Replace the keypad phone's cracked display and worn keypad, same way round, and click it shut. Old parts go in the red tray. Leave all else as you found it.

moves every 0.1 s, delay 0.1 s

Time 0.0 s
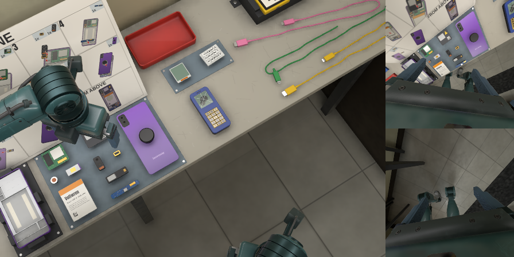C571 R531735263500600500596500473110e590691216 L447719323499600501596501472110e384676284

hold
B500499501
B501497503
B503495506
B505492509
B507489512
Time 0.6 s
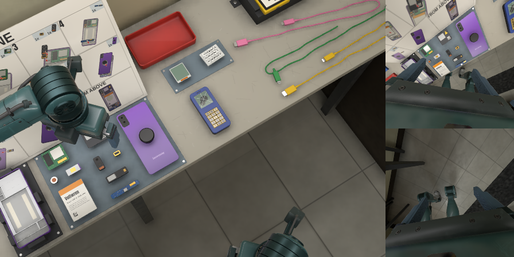C571 R531735263500600500597500474110e591691217 L447719323499600501596501473110e385676284

B508486516
B510484519
B511481521
B512479524
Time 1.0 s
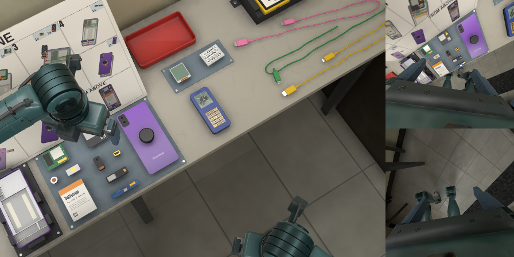C571 R534735268500600500598500478110e595691225 L447719324499600501597501477110e386676282

B514477527
B515475530
B517472532
B518470534
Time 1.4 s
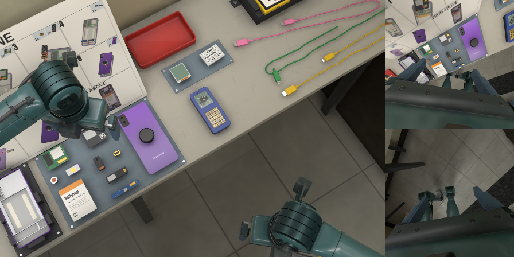C571 R538735276500600499599500486110e602691238 L447719326499600500599501485110e390676279

B519468536
B520467538
B521466540
B522464542
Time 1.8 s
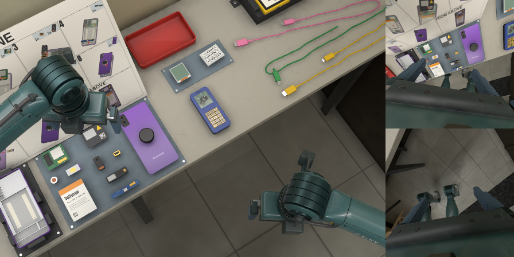C571 R543735288500600499600500496110e611691256 L447719328499600500600501495110e395676275

B523463543
B523462544
B524461545
B524461546
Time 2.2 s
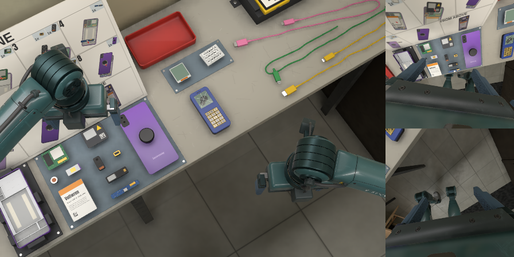C571 R547735303500600499600500509110e618691280 L447719330499600500600501508110e402676272

B525460547
B525459547
B525459547
B525459547
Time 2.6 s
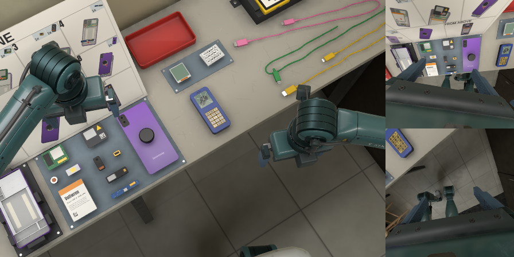C571 R549735319500600499598500522110e623691306 L446719333499600500598501521110e409676269

B525460546
B525461546
B524461546
B523461545
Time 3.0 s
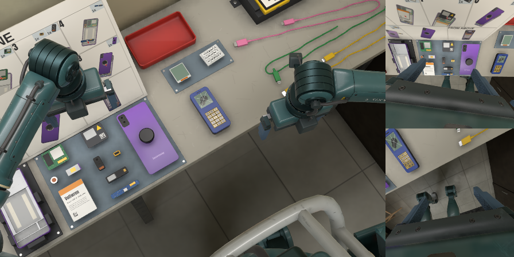C571 R549735336500600499594500535110e624691333 L445719335499600500594501534110e418676267

B523462544
B523464542
B522465541
B521466539
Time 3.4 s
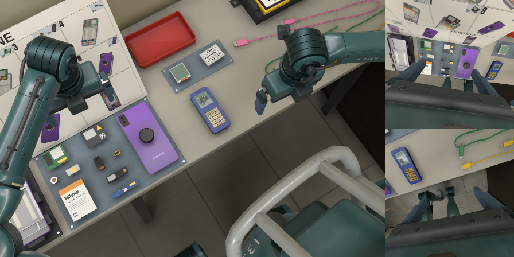C571 R547735351500600499588500547110e621691358 L444719337499600500589501546110e425676266

B519468537
B518469535
B517471534
B516473532
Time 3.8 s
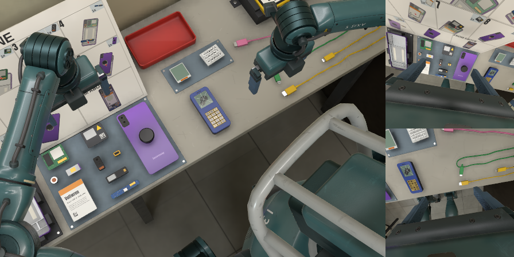C571 R543735364500600499583500556110e617691379 L443719339499600500583501555110e432676266

B515476528
B513478525
B512480523
B510482520
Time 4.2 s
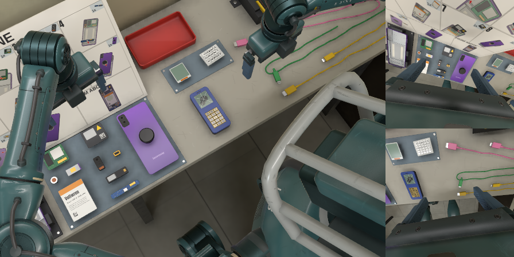C571 R540735374500600499578500563110e612691395 L442719340499600500578501562110e437676266

B509484518
B507487514
B506490511
B504493508
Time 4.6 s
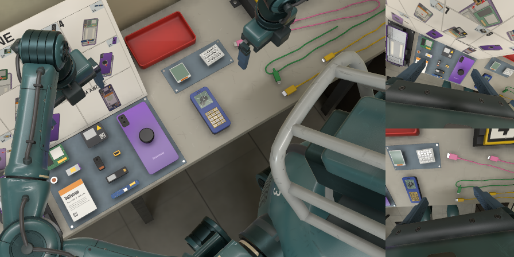C571 R537735380500600499574500567110e608691405 L441719341499600500575501566110e441676267

B503496505
hold
hold
hold
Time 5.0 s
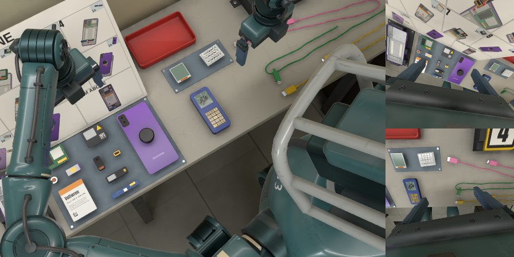C571 R536735382500600499573500568110e606691408 L441719342499600500574501568110e441676267

R495503492503501503460 L510505502499501499460
R488507484507503506460 L522510505498502498460
R482510476510504509460 L534516507496503497460
R478512471513505511460 L541519508495503496500
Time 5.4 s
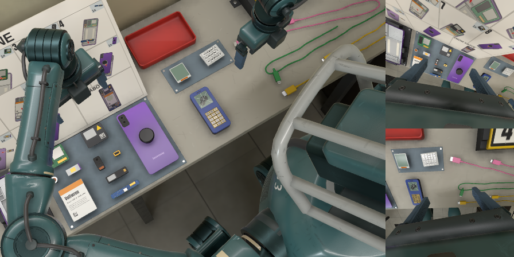C571 R534737378496600504574500567099e604691408 L445721342500600498575501567098e441677269

R476513467514506512460 L546522509495504495500
R476512466515506512460 L547522510495504495500e506507523
R476512466515506511460 L548522510495504495500e508506525
R476512466515506511460e432494481 L548522509494504495500e510508528
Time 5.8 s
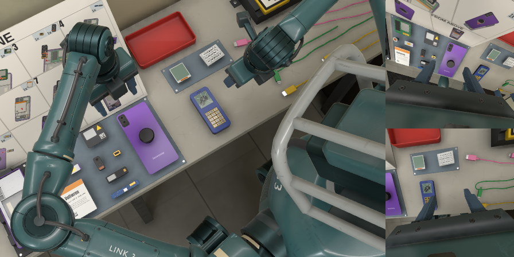C571 R525742365482595525579500561063e587692407 L463730346506599491578501562067e443680278

R477511466514506511460e431483472 L548522509494504495500e512511530
R479509469514505510460e434477464 L548522509495504495500e513512529
R484507476511504507464e449479466 L547522509495504495500e515512530
R489505484507503505500e466481472 L547522509495504496500
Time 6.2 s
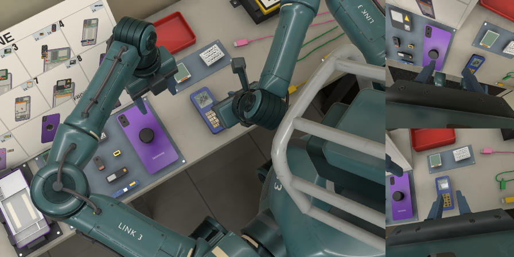C571 R515747351471584546584500554027e558687396 L483739350512598482582501558067e448684290

R495503492503502503500e483485483 L546521509495504496500
R498501496501501501500e492489490 L542519508495504496500
L531514507496503497500
R500500500500500500500 L521509504498502498500
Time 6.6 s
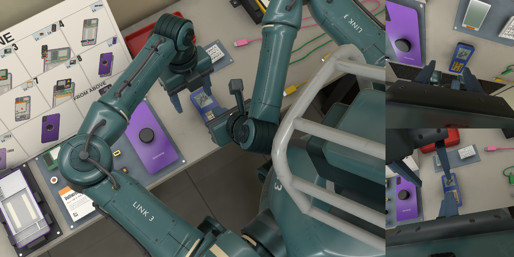C571 R512748347469579553586500551000e548680387 L502748353516595473585500553067e456689303

L511505502499501499500
L505502501
hold
hold
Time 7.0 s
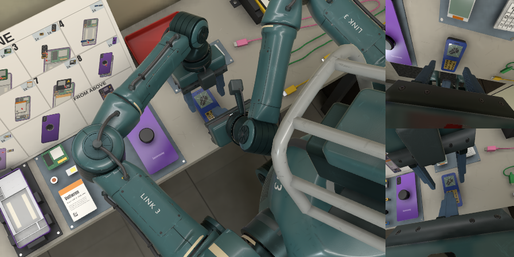C571 R512748347469579553586500551000e548680387 L508750354517594471586500551067e460691307

L500500500
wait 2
R500509501500499500500e498496497 L502508500500500500495
R500517503e497494496 L503516500
R499522505500499500500e497500497 L503520500500499500500
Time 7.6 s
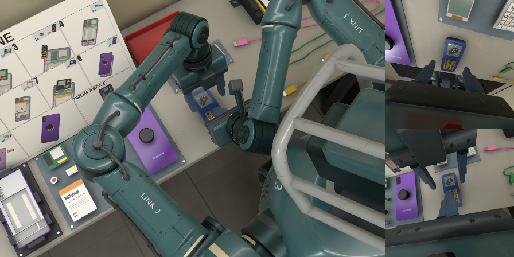C571 R512749347469579553586500551000e548679387 L508751354517594471586500551067e460692307

R498523505e497508499 L501518500
R498520504 L501514500
R499514502 L500510500500500500478
R500511500
